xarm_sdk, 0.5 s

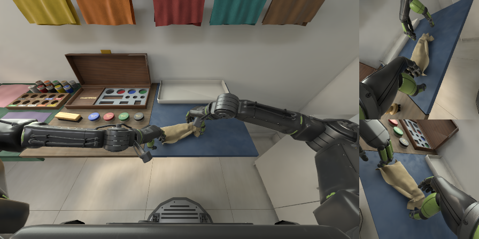R 452 -73 873, -1 -1 -100, 80 60 -1, 74, tips 15 2 124, 21 91 125, 4 91 125, -13 92 122, -27 92 108. L 382 100 832, 9 -6 -99, -78 62 -11, 29, tips 15 -25 125, 21 -69 125, 4 -69 126, -13 -69 122, -27 -71 109. Base. Head 0 49. Camera 100 0 1324, 66 0 -75, 0 -100 0
right.set_servo_cartesian([451.8, -72.7, 873.0, -179.2, 0.1, 126.8])
right.set_gripper_position(655)
right.move_thumb(15.0, 2.2, 124.4)
right.move_index(21.2, 91.3, 125.4)
right.move_middle(3.5, 91.1, 124.8)
right.move_ring(-12.6, 91.8, 121.9)
right.move_little(-27.1, 91.5, 108.4)
left.set_servo_cartesian([381.9, 99.8, 832.3, -173.8, 0.4, -128.4])
left.set_gripper_position(256)
left.move_thumb(15.2, -24.7, 124.6)
left.move_index(20.9, -68.6, 125.2)
left.move_middle(4.0, -68.7, 125.7)
left.move_ring(-12.5, -69.2, 121.6)
left.move_little(-27.3, -71.5, 109.3)
base.move(0.0, 0.0, 0.0)
head.move(0.1, 48.7)

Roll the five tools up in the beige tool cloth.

right.set_servo_cartesian([462.5, -50.2, 874.6, -177.7, -0.2, 117.5])
right.set_gripper_position(707)
right.move_thumb(15.0, -0.9, 124.3)
right.move_index(21.2, 94.4, 125.4)
right.move_middle(3.5, 94.2, 124.8)
right.move_ring(-12.6, 94.9, 121.9)
right.move_little(-28.1, 96.0, 107.2)
left.set_servo_cartesian([383.4, 129.9, 863.7, -177.2, 0.2, -127.8])
left.set_gripper_position(396)
left.move_thumb(15.2, -16.5, 124.6)
left.move_index(20.9, -76.8, 125.8)
left.move_middle(4.0, -76.9, 125.7)
left.move_ring(-12.6, -77.8, 121.6)
left.move_little(-27.3, -79.7, 109.3)
